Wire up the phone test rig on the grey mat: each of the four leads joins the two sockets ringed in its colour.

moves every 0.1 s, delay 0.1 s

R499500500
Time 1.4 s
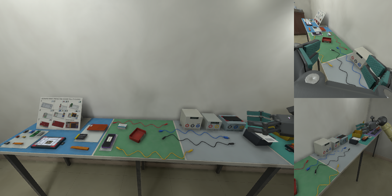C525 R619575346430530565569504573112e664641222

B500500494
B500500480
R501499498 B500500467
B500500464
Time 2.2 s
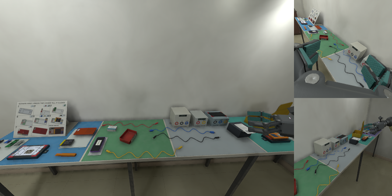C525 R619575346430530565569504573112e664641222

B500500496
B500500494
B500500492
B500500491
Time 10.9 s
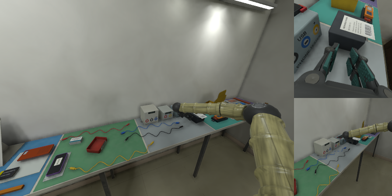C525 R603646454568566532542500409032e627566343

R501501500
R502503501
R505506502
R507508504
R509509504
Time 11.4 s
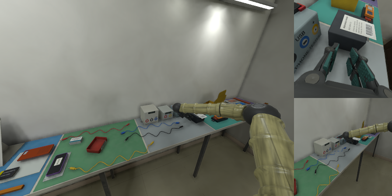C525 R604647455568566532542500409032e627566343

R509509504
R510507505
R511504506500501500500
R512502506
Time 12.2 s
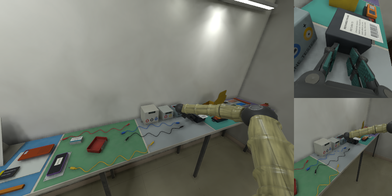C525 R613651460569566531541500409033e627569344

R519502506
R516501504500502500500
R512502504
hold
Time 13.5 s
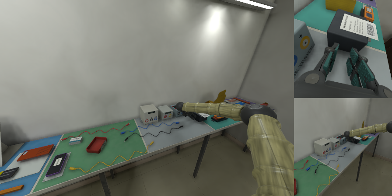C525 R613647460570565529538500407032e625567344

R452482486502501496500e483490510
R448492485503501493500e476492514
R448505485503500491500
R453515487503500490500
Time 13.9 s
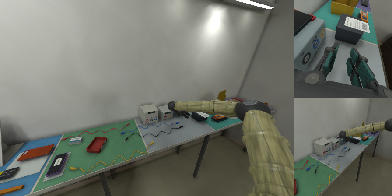C525 R593640455575559531537501407032e618563348

R461519489503501491500
R469517491503501493500
R479511494502500495500
R488507496501500497500
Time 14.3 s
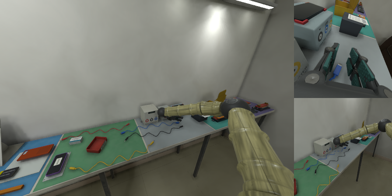C525 R576646450582547533537500407032e606566356

R494503498
hold
hold
hold
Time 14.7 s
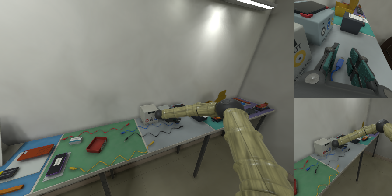C525 R573649449583545533537500407032e603567358

hold
R500501500
R500503500500500500497
R500506500
R500509501
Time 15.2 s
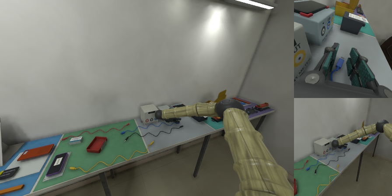C525 R573649449583545533537500407032e603567358

R499510501
R499509500
R500507500
R500504500
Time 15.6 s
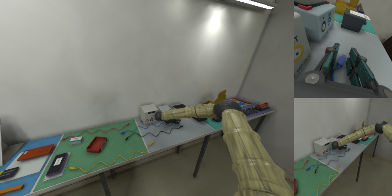C525 R573653450583545533537500407029e602569359

hold
R499501499500500500470
hold
hold
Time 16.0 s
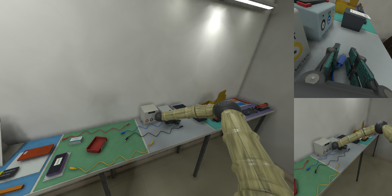C525 R573654450583545533537499407019e601570359

hold
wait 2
R499495500
R500489501500499500500
R503480501499495501500
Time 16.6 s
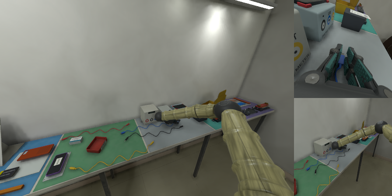C525 R573653450583545533537499407016e601570359

R508475501498490502500
R514478502496484504500
R517484504494479506500
R518488505494477506500
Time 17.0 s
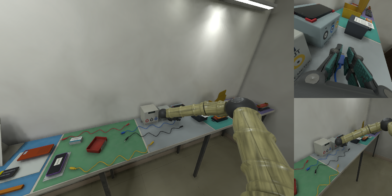C525 R577644451574550545553498416016e611563353

R518489505494476506500
R518491504495475506500
R519493504496474505500
R520495504498474504500
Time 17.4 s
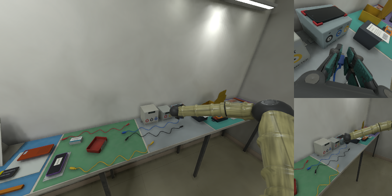C525 R585640453549560563580498440016e631559338

R520497504500474503500
R519500504502474502500
R519501504503474501500
R519503504505474501500
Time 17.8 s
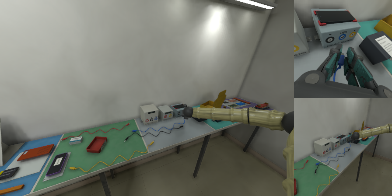C525 R593639455520561577597501474016e647563322

R519505504507474501500
R519507503509475500500
R517506503509476500500
R515506502507479500500
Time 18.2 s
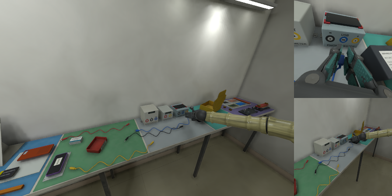C525 R600641456490552585599502511016e658570308

R512504502506483500500
R508502501504488500500
R505501501503493499500
hold
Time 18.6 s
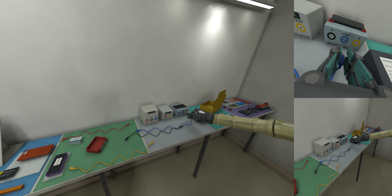C525 R605643457470545584594501533016e660570304

hold
hold
hold
hold
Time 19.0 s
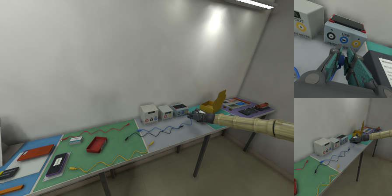C525 R605643457470545584594500534015e660570304

hold
R500499499
hold
hold
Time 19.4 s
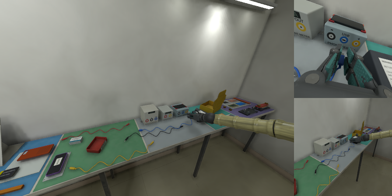C525 R606643457470545584594500534015e660570304

R498499500
hold
R498499502
R497499505
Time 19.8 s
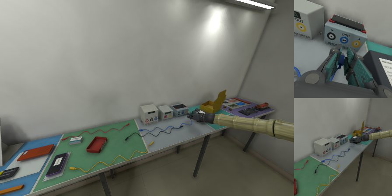C525 R605643457470545584594500534015e660570304

R494499511
R490499518
R489498522
R489498521500501500500
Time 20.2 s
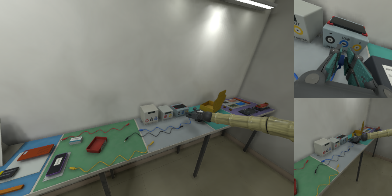C525 R603643463470545584594500534015e657569309

R491498518
R494498514
R496500509
R497499506
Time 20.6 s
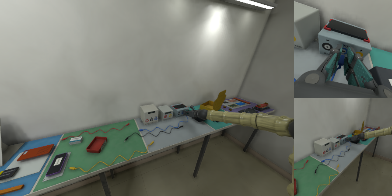C525 R600643471470545584594500533015e652568317

R497498505
R497498504
R498499504
R498499504
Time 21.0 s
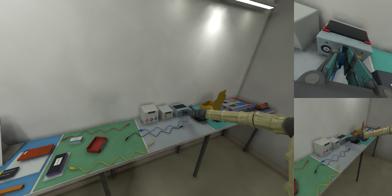C525 R599643472470545584594500533016e650567320

R498499504
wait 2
R499499503
R499499502
R500499500
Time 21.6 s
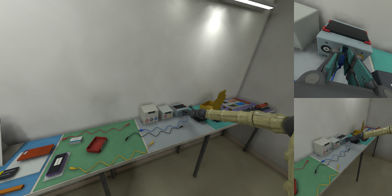C525 R599643473470545584594500533015e650567320

R500499498
hold
R500500500
R499500502
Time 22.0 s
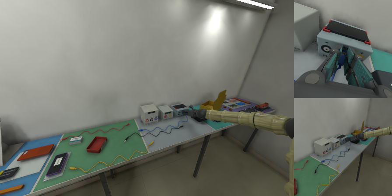C525 R599643472470545584594500533015e651568319

R498500504
R498499504
R498499504
hold
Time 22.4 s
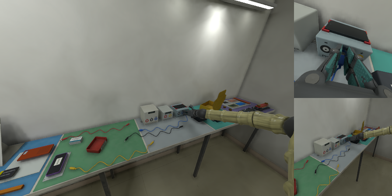C525 R599643473470545584594500533016e650567320

hold
R498499502
hold
R498499503
R498499503500500500510
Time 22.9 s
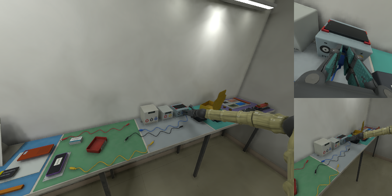C525 R599643473470545584594500533015e649567321

R498499502500500500506
hold
hold
hold
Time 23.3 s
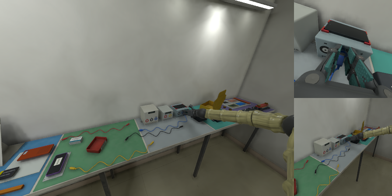C525 R599643474470545584594500533021e649567321

hold
R499499499
R500499497501499500500
R501500495
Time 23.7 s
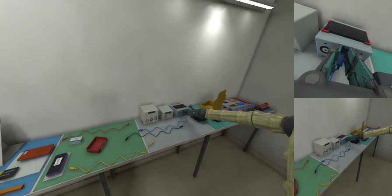C525 R599643473470545584594500533021e649567320

R502500495
R501499496
hold
hold
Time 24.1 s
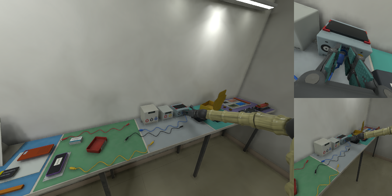C525 R600643472470544584594500534022e651568319

R499500500500500500478
hold
hold
hold
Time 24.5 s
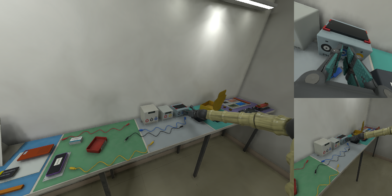C525 R600643472470544584594500534003e651568319

hold
hold
R498499502
R497499505
R496499506501500500500
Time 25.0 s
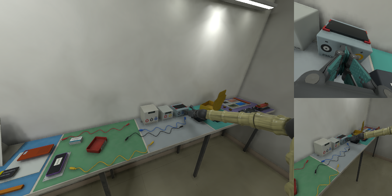C525 R599643472469544584594500534000e651568319

R497500506502500500500
R498500506502500501500
R498500507502500501500
hold
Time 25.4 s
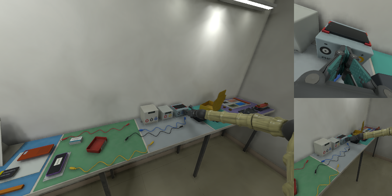C525 R598643475469542585594500534000e650572321

R499500505
R500501499498500499500
R502500494496500498500
R501499494
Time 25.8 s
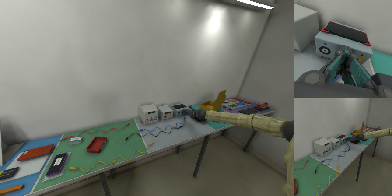C525 R599643474469543585594500535000e651572319

hold
hold
hold
hold
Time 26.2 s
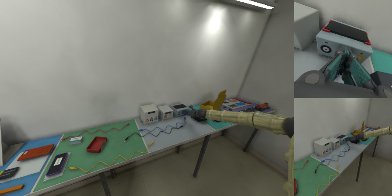C525 R599643473469544584594500534000e650568320

hold
R499498499
hold
hold
R499499499
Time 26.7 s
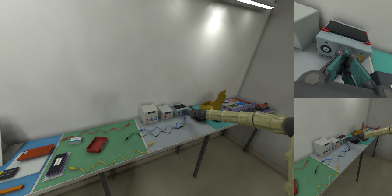C525 R599643473469545584594500534000e650568320

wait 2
R499499502
R497500505501500501500
R496500507502500501500
R497501507502500501500
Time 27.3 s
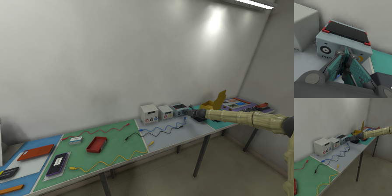C525 R599643474469544584594500534000e650568320

R497500508502500501500
R497501510502500501500
R497501510
R495501510
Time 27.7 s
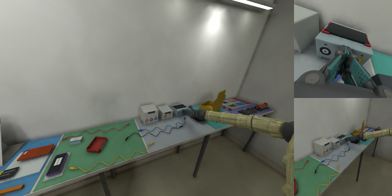C525 R598643475468540586594500535000e651575320

hold
hold
R494502512500500500500
R494502513
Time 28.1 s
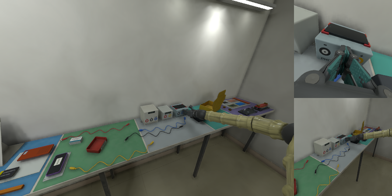C525 R598643475468540586594500535000e651576320

R493502514500501500500
hold
R493503513
hold
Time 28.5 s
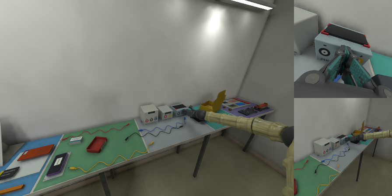C525 R598643476468538587594500534000e652579319

R493503513
R494503513
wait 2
R493503515
R492503517499500500500
hold
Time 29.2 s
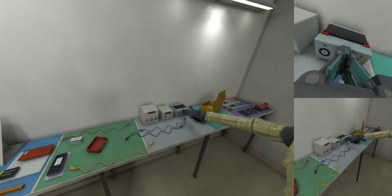C525 R599643476468538587594500534000e652579319

hold
hold
R492504519499501500500
R491504520500501500500
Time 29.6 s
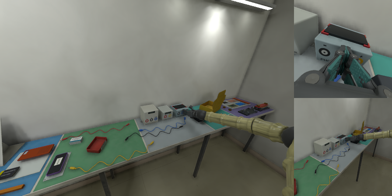C525 R598643476468537587594500535000e652580319

hold
hold
R490505520
R491504520
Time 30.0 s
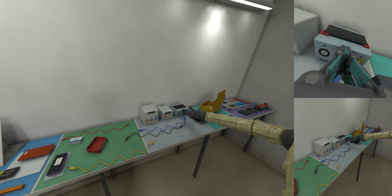C524 R598642476468536588594499535000e653583319

hold
hold
R493503512496500499500
R496502505494500498500
R498502497493501497500
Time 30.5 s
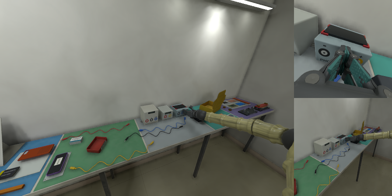C525 R599642476468537587594500535000e652580319

R498502495494501497500
R500500494496500498500
R503499495
hold
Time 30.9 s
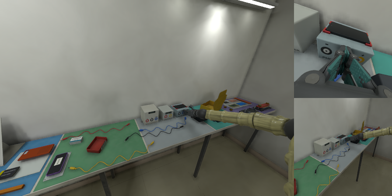C525 R599643473469544584594500534000e650569319

hold
hold
R497499500
hold
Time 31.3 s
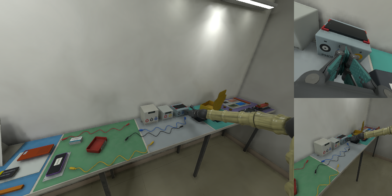C525 R600643472469545584594500534000e650567319

R496498500500500500522
hold
hold
hold
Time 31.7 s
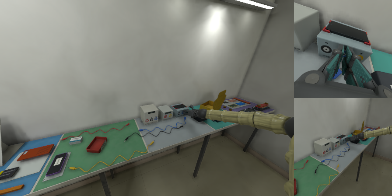C525 R599643473469544584594500534019e650567320

hold
R499499498
R500499496
R502499494
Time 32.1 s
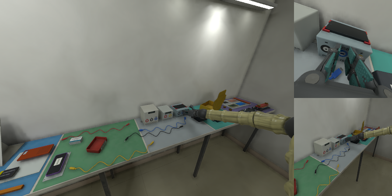C525 R599643472469545584594500534022e650567319

R502500494
R501499495
R500499497
hold
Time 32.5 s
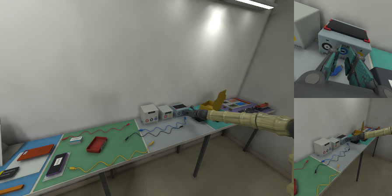C525 R600643470469544584594500534022e652568317

R499500499500500500478
hold
hold
hold
